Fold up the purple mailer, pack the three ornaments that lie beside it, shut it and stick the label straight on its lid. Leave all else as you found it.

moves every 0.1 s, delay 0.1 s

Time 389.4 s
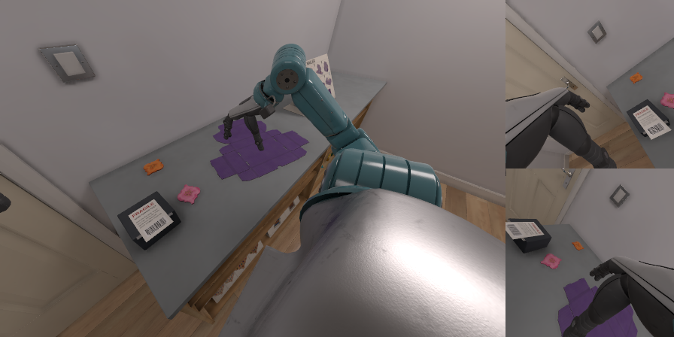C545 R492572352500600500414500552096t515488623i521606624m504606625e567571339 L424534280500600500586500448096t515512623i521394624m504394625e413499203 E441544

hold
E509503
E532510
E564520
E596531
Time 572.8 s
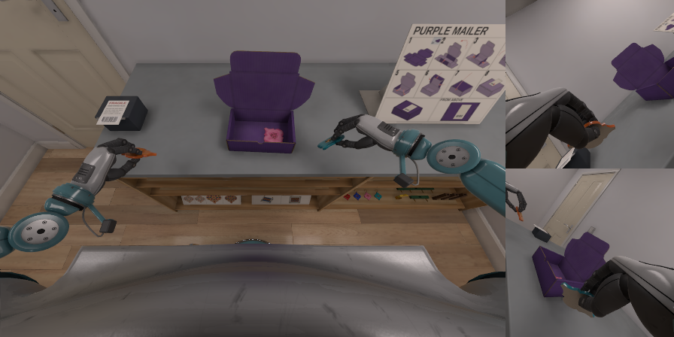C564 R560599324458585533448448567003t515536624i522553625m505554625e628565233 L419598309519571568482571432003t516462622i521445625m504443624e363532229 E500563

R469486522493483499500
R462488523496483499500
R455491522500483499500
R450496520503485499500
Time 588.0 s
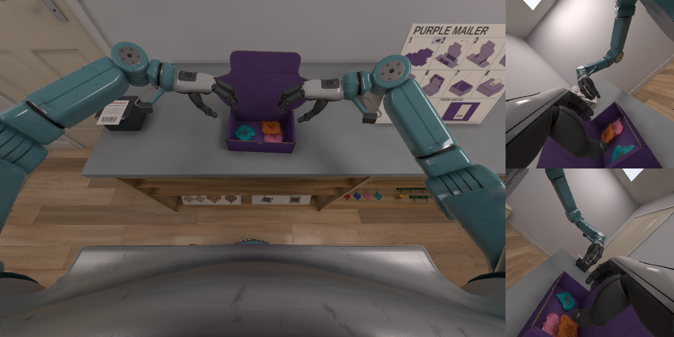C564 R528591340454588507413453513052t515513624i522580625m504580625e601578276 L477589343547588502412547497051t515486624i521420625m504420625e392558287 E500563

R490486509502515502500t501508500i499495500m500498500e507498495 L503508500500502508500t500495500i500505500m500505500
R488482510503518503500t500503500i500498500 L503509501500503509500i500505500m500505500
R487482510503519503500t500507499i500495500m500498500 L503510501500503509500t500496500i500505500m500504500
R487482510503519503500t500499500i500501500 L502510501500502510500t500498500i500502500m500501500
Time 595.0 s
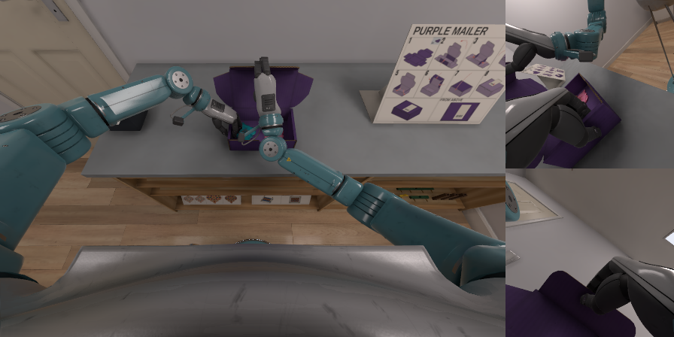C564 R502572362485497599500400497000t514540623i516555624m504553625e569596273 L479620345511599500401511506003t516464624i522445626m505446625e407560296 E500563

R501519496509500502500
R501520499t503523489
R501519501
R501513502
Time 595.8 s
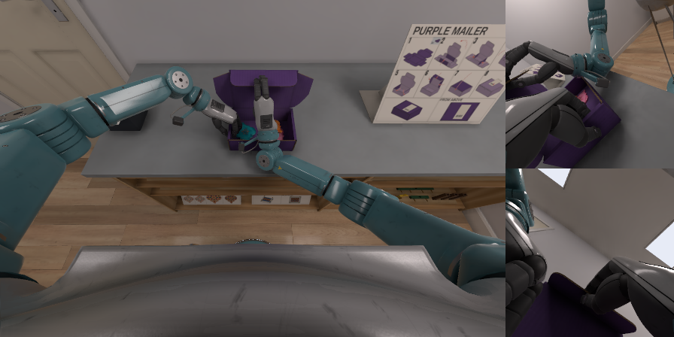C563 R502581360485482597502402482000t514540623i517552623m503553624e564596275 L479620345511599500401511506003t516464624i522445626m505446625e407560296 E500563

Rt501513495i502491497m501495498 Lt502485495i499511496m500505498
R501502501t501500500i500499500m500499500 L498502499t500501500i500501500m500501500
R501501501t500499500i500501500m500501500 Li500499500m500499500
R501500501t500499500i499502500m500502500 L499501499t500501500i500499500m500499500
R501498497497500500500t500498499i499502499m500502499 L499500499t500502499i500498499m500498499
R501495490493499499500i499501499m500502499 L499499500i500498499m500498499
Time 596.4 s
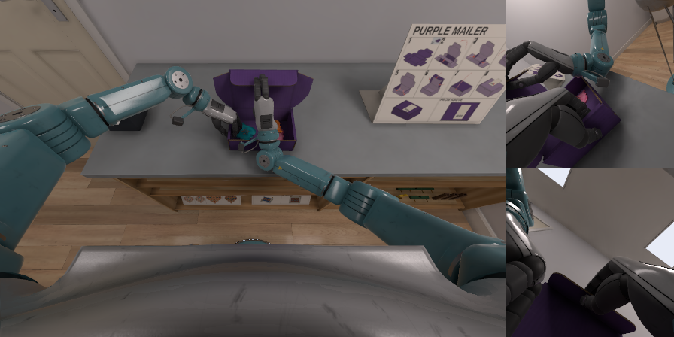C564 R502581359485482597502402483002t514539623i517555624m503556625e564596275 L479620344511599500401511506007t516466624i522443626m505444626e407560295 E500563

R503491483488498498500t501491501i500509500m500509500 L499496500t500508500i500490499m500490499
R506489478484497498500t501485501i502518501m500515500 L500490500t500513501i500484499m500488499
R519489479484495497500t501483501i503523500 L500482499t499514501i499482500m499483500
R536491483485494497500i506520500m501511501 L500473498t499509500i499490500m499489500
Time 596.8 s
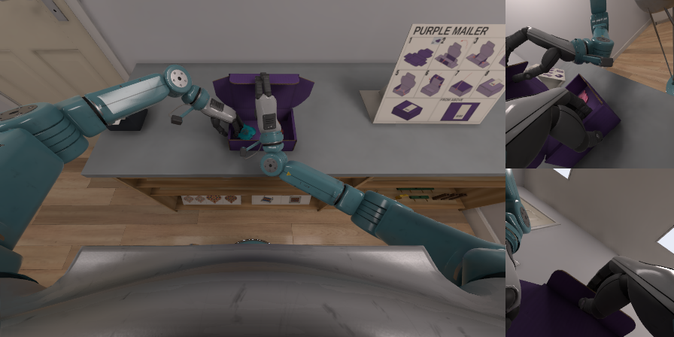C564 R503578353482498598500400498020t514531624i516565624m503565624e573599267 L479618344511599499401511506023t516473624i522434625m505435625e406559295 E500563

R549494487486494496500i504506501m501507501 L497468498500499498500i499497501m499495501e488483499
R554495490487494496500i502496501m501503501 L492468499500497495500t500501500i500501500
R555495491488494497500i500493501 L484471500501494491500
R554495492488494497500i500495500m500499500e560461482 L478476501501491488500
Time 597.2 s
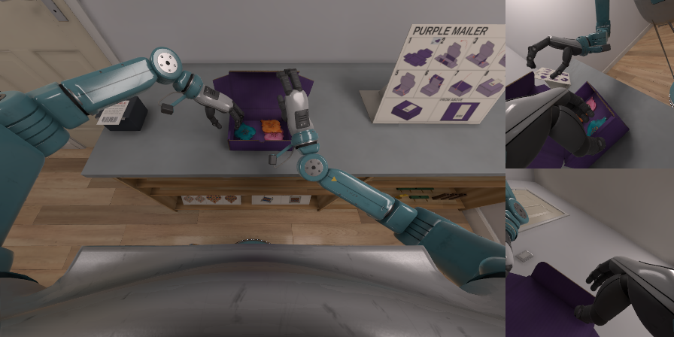C564 R518576347475518595494402517045t515519624i521582625m504576625e596594257 L478607344512599500401512505042t515481624i521424626m504425625e401553295 E500563

R554495492488495496500i500498500e558451482 L474480501501490486500
R555495493488495496500e552444479 L474482502502490485500
R543496494490496497500e537453482 L474482502502490484500
R521499497e517475491 L474483501502490484500
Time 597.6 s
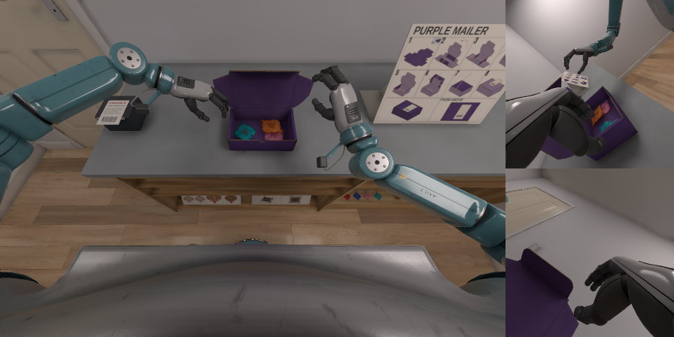C564 R543574343468538587486408535042t515519624i521575625m504575625e620575249 L468596344532595505406532491041t515481624i521425625m504425626e389554285 E500563

Re504494498 L474484502501490485500
R500500501 L474483502501490485500
L480487501501492488500
L490494501501496494500
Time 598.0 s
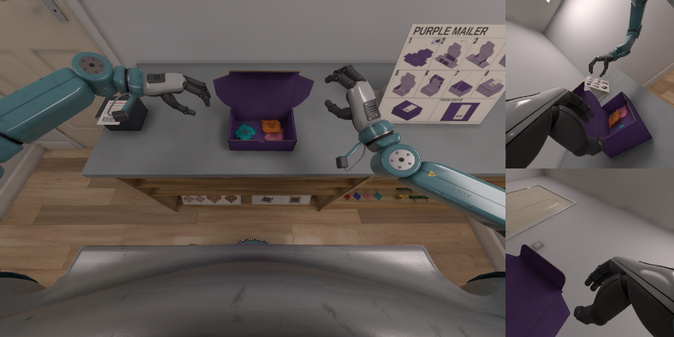C564 R549574342467542584484409539042t515519624i521575625m504575625e624568246 L459589345549587512416550480041t515481624i521425625m504425626e380557274 E500563

hold
hold
L500500500
R500500500499500501500 L500500500499499500500
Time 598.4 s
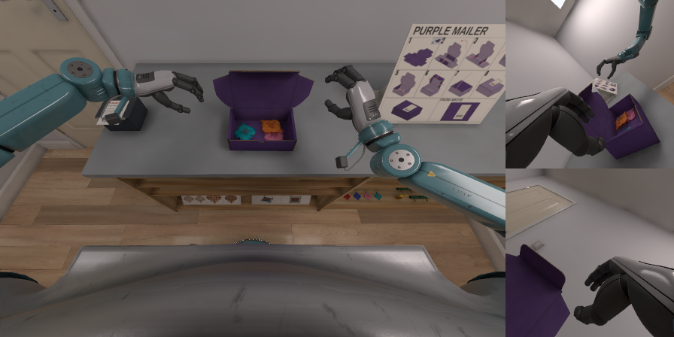C564 R549574342467542584485409539042t515519624i521575625m504575625e624569246 L456587346555582516421557477041t515481624i521425625m504425626e379557272 E500563

R501500502494501503500 L502499503496493501500
R502500505488501506500 L503498506493487503500
R502500506485501507500 L503497507492484504500
R501501506485501507500 L503497508492484504500
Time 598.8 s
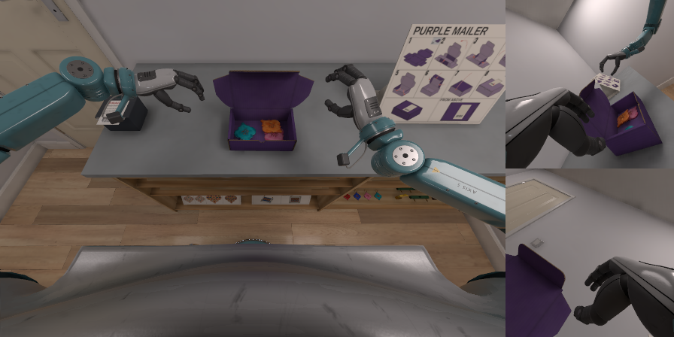C564 R549574343466546582488411545042t515519624i521575625m504575625e625567247 L456586347553583517422555469041t515481624i521425625m504425626e378555271 E500563

R501501506485502507500 L503497508491483504500
R502501506485502507500 L504497508491483504500e498474507
R502501506484502507500 L503497508491483503500e500474508
R502501506484502507500 L502497508491483501500e502478508
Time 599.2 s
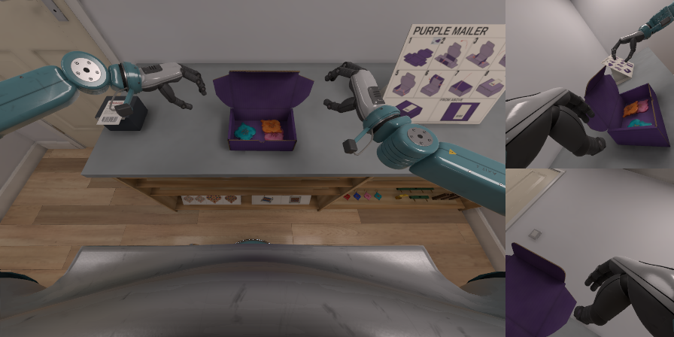C564 R549575345462559571498422563042t515519624i521575625m504575625e626563251 L457586350543589517430545445041t515481624i521425625m504425626e376547273 E500563

R502500506485502507500 L502498508490484498500e503485507
R502501506485502507500 L502498508490484495500e503490506
R502501506485501508500 L501499508490485492500
R502502506485501508500 L501498507491486490500
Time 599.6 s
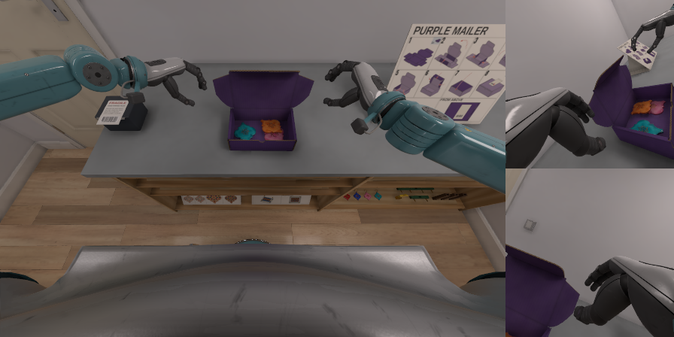C564 R550576347457570556508441580042t515519624i521575625m504575625e626558255 L458584354540591514448535422041t515481624i521425625m504425626e377539276 E500563

R502502507485502508500 L500499507492486489500
R502502507485502508500 L500499506492487488500
R502502507486502509500 L500500506492488487500
R503502508486502510500 L500500505493488486500
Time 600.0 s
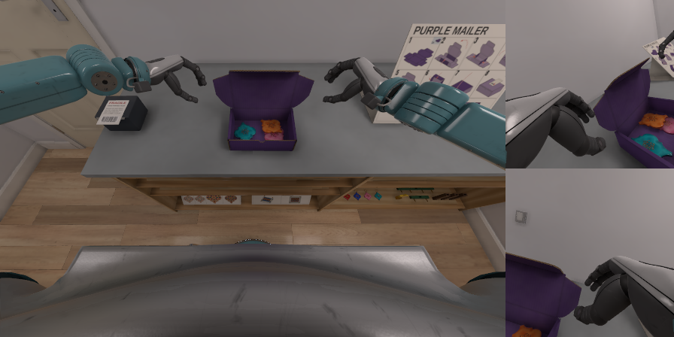C564 R550577349449575541516461591042t515519624i521575625m504575625e626555259 L459584356551585512469531410041t515481624i521425625m504425626e378541276 E500563

R503503508487501511500 L500500505494489486500
R503503509488501511500 L499500505494489485500
R504504510489502512500 L499500505494489485500
R504505510491503514500 L500501504494489485500
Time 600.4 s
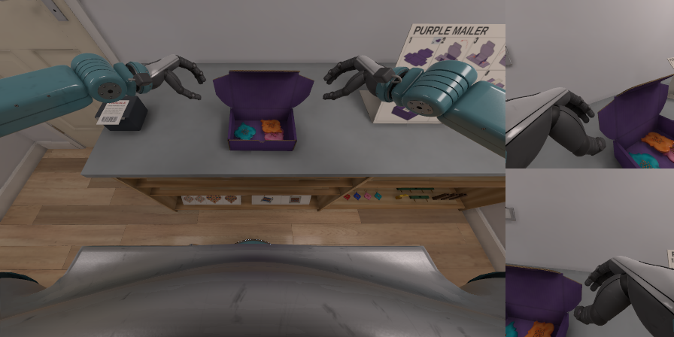C564 R551578352438573528522482596042t515519624i521575625m504575625e625553262 L459583359566574514491526404041t515481624i521425625m504425626e377546275 E500563

R504505510495503515500 L501501504495490485500
R504506511499503516500 L501501504495490485500
R504507511501504516500e499507497 L501501505494489485500
R503508512502504516500 L503502506494489484500
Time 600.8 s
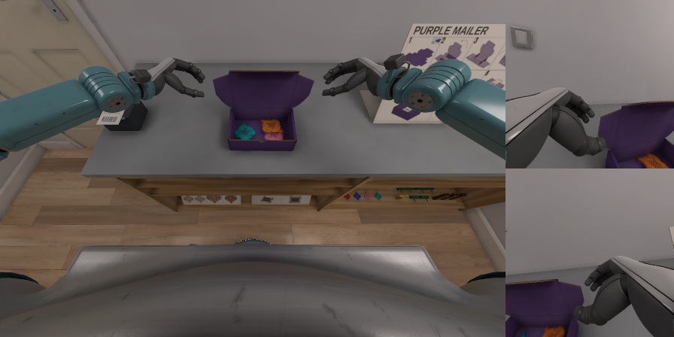C564 R552579357424561525528496596042t515519624i521575625m504575625e625555262 L460583361578560519510518402041t515481624i521425625m504425626e378553273 E500563

R499509513503504516500 L505503506495489484500
R495511515503504515500 L506504507495490485500
R489511515502503509500 L511505509496492488500
R483510514501501504500 L517507512497494492500
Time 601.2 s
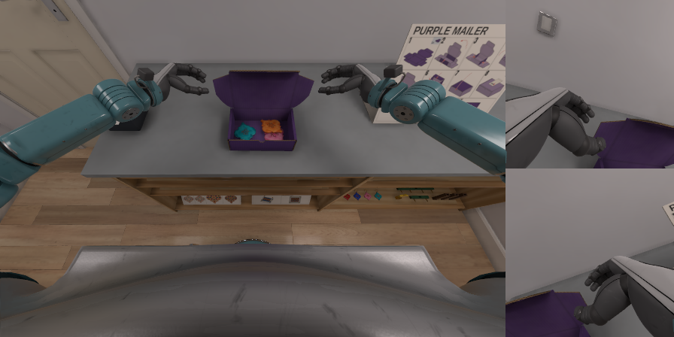C564 R552583362414541531534500594042t515519624i521575625m504575625e622561263 L462583363586543527528505404041t515481624i521425625m504425626e382565271 E500563

R480509513 L521510514498497496500
R481508512 L522510513
R488505507 L514506508
hold
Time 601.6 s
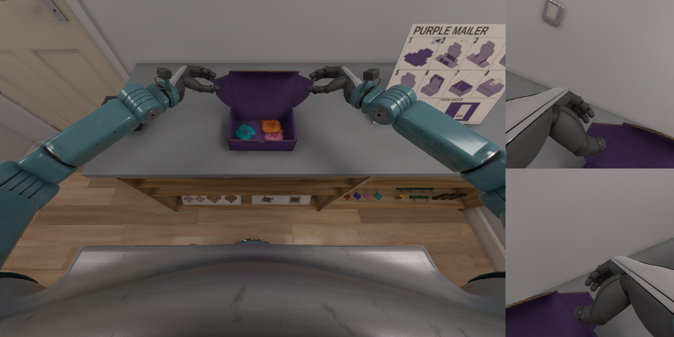C564 R544586368413538532535500594042t515519624i521575625m504575625e615569268 L470587369588538530533500405041t515481624i521425625m504425626e390573275 E500563

L500499500
hold
hold
Rt500504500i500495500m500495500 Lt500495500i500504500m500506500
hold
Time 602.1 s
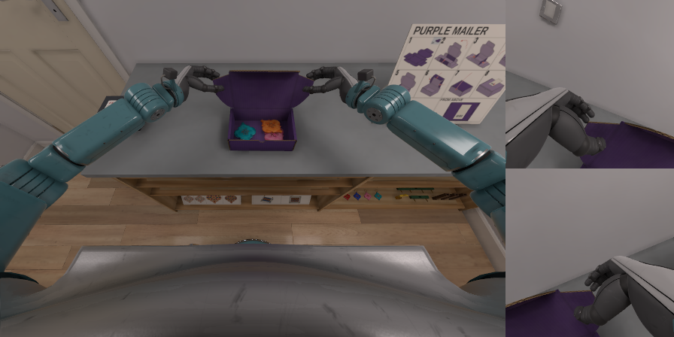C564 R543587369413538532535500594042t515519624i521575625m504575625e614570268 L471587370587538530533500406041t515481624i521425625m504425626e392574275 E500563

Ri500495500m500495500 Lt500495500i500504500m500506500
Rt500503500i500495500m500495500 Lt500496500i500504500m500506500
Rt500503500i500495500m500495500 Lt500496500i500504500m500506500
Rt500503500i500495500m500495500 Lt500496500i500504500m500506500
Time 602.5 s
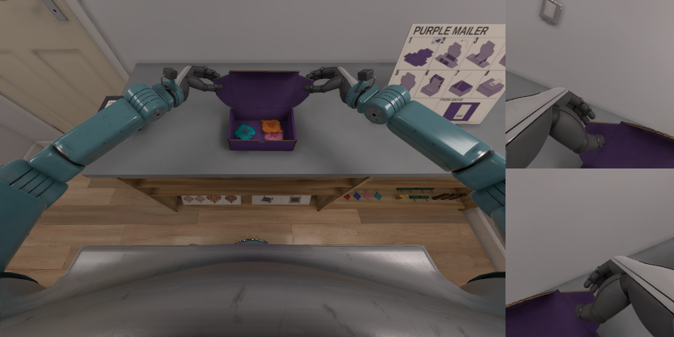C564 R543587369413538532535500594032t515522624i521569625m504569625e614570268 L471587370587538530533500406030t515476624i521430625m504432626e392574276 E500563

Rt500504500i500495500m500495500 Lt500496500i500504500m500506500
Rt500504500i500495500m500495500 Lt500496500i500504500m500506500
Rt500504500i500495500m500495500 Lt500496500i500504500m500506499
Rt500504500i500495500m500494500 Lt500496500i500504500m500506499
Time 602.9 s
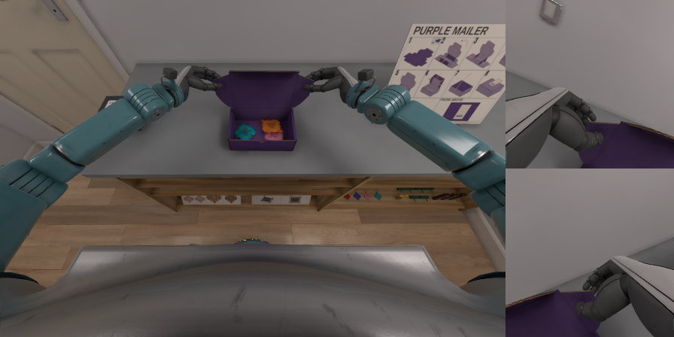C564 R543587369413538532535500594022t515527624i521563626m504563626e614569268 L471587370587538530533500406019t515471624i521435625m504440626e392574276 E500563

Rt500504500i500494500m500494500 Lt500495500i500504500m500506500
Rt500504500i500494500m500494500 Lt500495500i500504500
Rt500504500i500494500m500494500 Lt500495500i500505500m500504500
Rt500504500i500494499m500495499 Lt500499500i500505500
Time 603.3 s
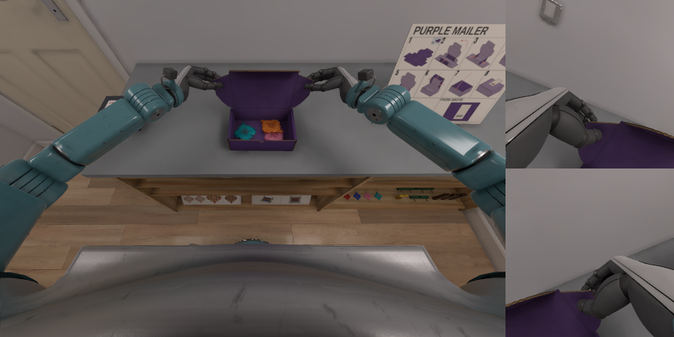C564 R543587369413538532535500594010t515531624i521556626m504556626e614569268 L471587370587538530533500406008t516466625i521440625m504447626e392574276 E500563

Rt500504500 Li500505500m500501500
Rt500504500m500499500 Li500505500
Rt500501500i499500500m500499500 Li500505500
Rt501507498i499496499m500497499 Lt500495499i500502499m500503499
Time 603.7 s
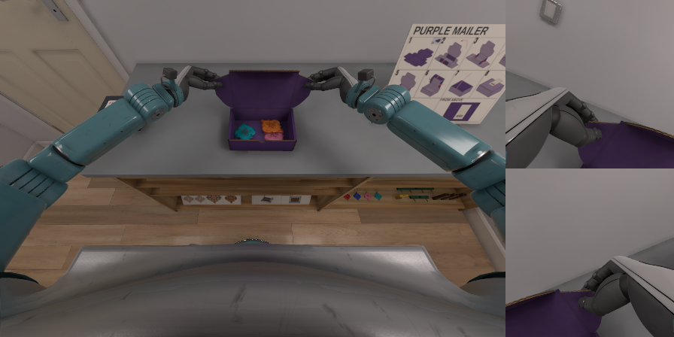C564 R543587369413538532535500594002t515535624i521551625m504553626e614569268 L471587370587538530533500406005t515466625i521445626m504447626e391574276 E500563

Rt501513495i499492497m501494497 Lt501488496i500505497m501505497
Rt502517493i499489495m501493496 Lt501482494i499507496m501507496
Rm501493496 Lt502481493i499508496m501508496
Rt502516494i499489495m500492496 Lt502483494
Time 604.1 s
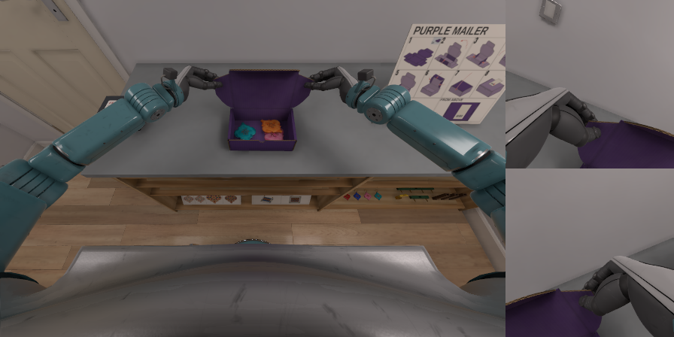C564 R543587369413538532535500594000t515537624i520550625m504552625e614569268 L471587369587538530533500405000t515463624i521449624m504448626e392574276 E500563

hold
hold
Rm501493497
R499500499500503500500 L501500499500496500500
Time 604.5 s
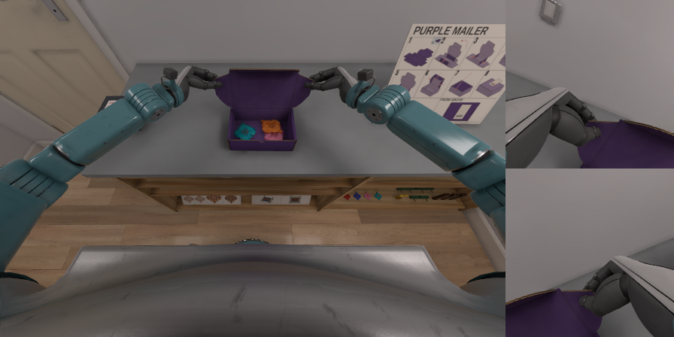C564 R543587369413538532535500594000t515537623i519549624m504551625e614570269 L471587370587538530533500405000t515463624i521449624m504448626e392574276 E500563

R498501497500510500500 L502500496500490500500
R498501494500515500500 L502500494500485500500
R498500494499518500500 L502500494499483500500e521527490
R496500494499518500500 L504500495499482500500e524524493
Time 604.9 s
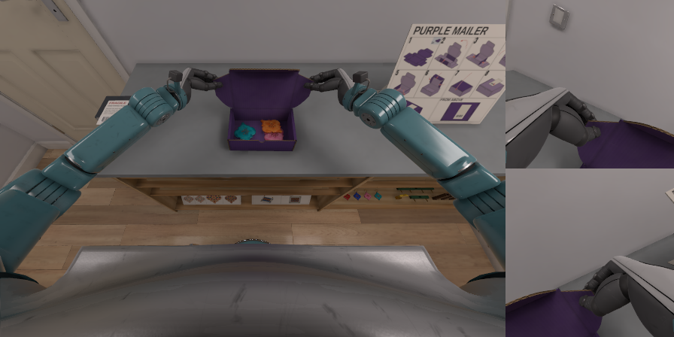C564 R543587368418538542546500589000t515537623i519549624m505551625e610578265 L471587369583538541544500410000t515462624i521449624m504448626e396581273 E500563

R494500494499518500500 L505500494499482500500e527523495
R492500492499518501500 L507500492499482499500m500509495e530522496
R490500491500518501500 L509500490499482499500
R488499490500517500500 L512499489500483500500
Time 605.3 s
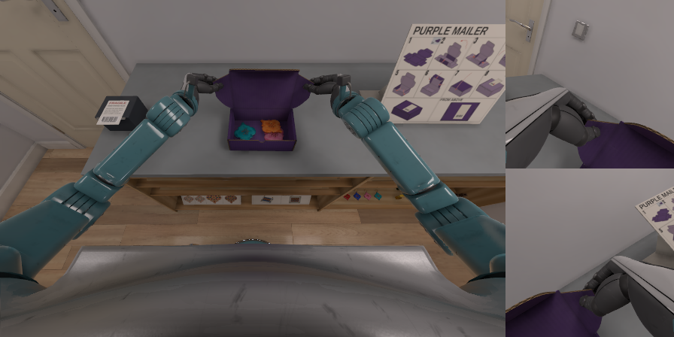C564 R542587366429539559565501576000t515537623i519550625m505552626e599590262 L472587367572539558563499422000t515462624i521449624m504447626e406590270 E500563

R485499490500516500500m500491495e465518501 L515499490500484500500
R482499491500514500500 L518499491500485500500
R481499493500513500500 L519500492500486500500
R480500495500513500500t502515495m501494497 L520500494500487500500
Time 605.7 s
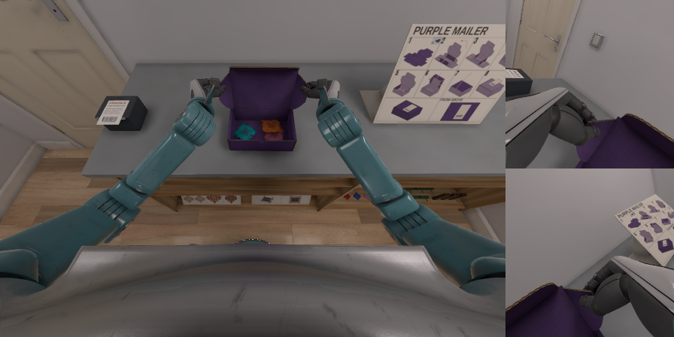C564 R539586362448539576583501556000t515538623i519550625m504550625e586598261 L475587363553539575582499442000t515461624i521448624m503448625e420597269 E500563

R480500497500513500500 L520500496500488500500
R482500498500510500500 L517500498500490500500e528500506
L512500499
R492500500500500501500
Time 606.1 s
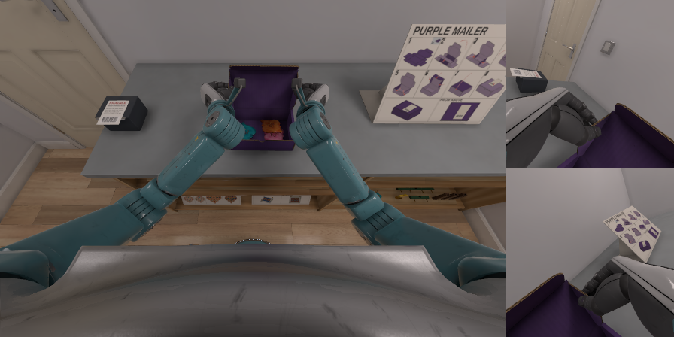C564 R534586361464539584592500540000t516536624i519550625m505550625e571602263 L480587362538540583591500458000t517462624i521448624m503449624e434599271 E500563

R493500500t499517493
Lt499484494i500510496m501506497
R493500499 L506501498
R493504491503499500500 L506504491503501499500i499509497
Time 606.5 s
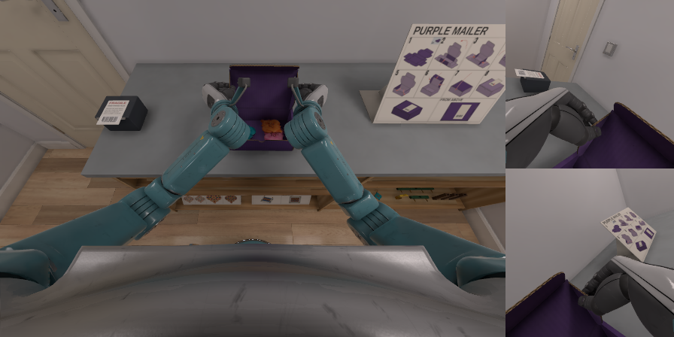C564 R533586361465539585593501538000t516536624i519551625m505550625e570602263 L481587362537540584592500460000t517462624i521448624m503449625e435598271 E500563

R492508482506501500500e501507483 L505508482506500499500
R492512477507501501500e503508478 L505513478507501499500
R493516478507500501500e505508476 L504516479507501500500
R494518480507499500500e507507475 L504519480507502500500
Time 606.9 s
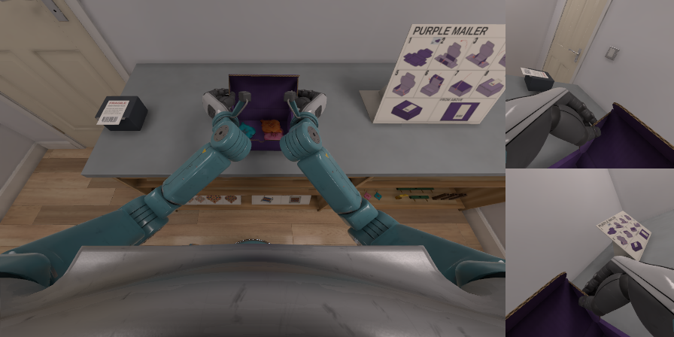C563 R533588355468533589594498534000t515537624i519551625m505550625e570604257 L481589356535533588592502462000t516462624i520447625m504449625e433601266 E500563

R494521481506498500500e508505476 L504521481506502500500
R495523483506498500500e508504478 L503523483506502500500
R495525484506498500500e508503480 L503524485506502500500t500485494i500511495m501507497
R496526487506498500500 L502526487506502500500
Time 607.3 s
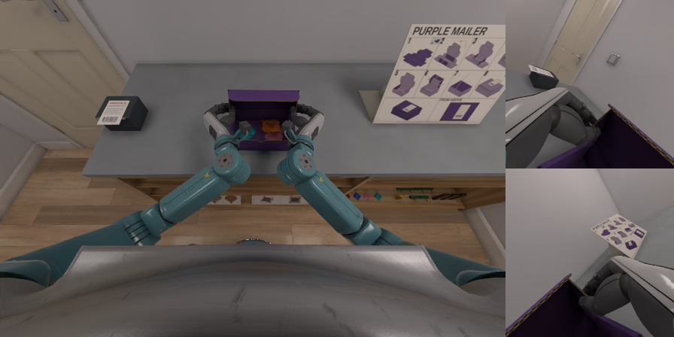C563 R533594348469524592594495533000t515537624i519551625m505550625e574606248 L481594349535524590592506462000t516462624i520447625m504449625e429604258 E500563

R497526490506498500500 L502525490506501500500
R496518494 L503518494
R496509498501498499500 L503509498501502500500
Li499509496
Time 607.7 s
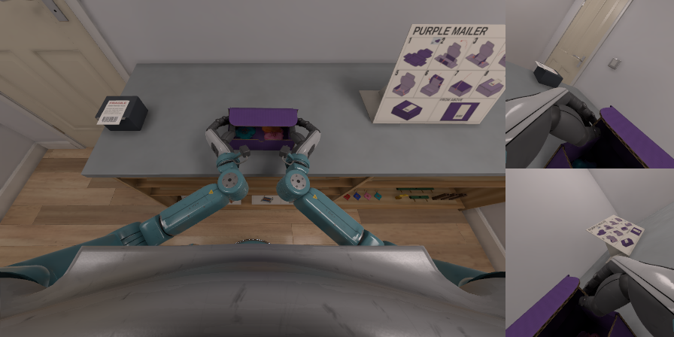C563 R533603343468515594594491533000t515537624i519551625m505550625e576607241 L480603344535515592592510463000t516462624i521448624m504449625e427606252 E500563

hold
hold
Rt500509497i500493497m500497498
Rt500501500i500499500m500499500
Rt500499500i500501500m500501500
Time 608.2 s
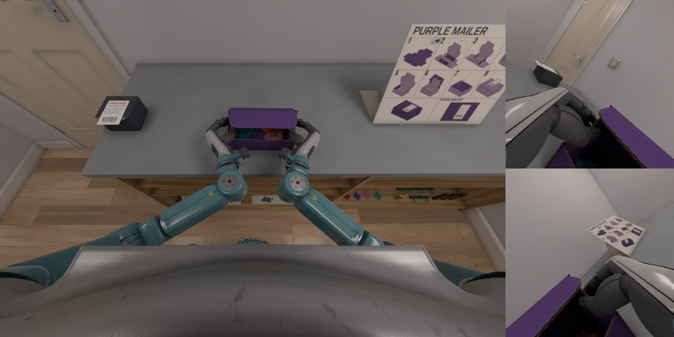C563 R533603342468514594594490533000t515536624i519552625m505550625e576607241 L480604344536514592592510463000t516462624i521448624m504449625e426606252 E500563

Rt500499500i500501500m500502500
Rt500498500i500501500m500503500
Rt500497500i500502500m500503500
Rt500492500i500511499m500511500
